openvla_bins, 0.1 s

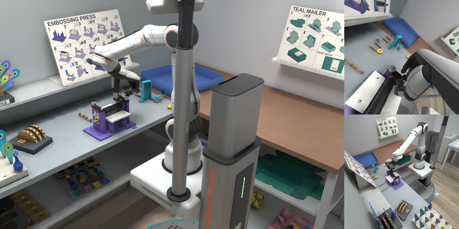R -229 -73 1779, -2 89 46, 61 -35 71, 11, tips 25 44 154, 25 90 156, 9 62 105, -14 57 94, -30 56 84. Base. Camera 889, 2 -89 -46

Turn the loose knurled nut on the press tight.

133 129 127 128 128 128 16 128 127 129 128 128 128 128 128 128 128 128 128 128 128 128 128 128 128
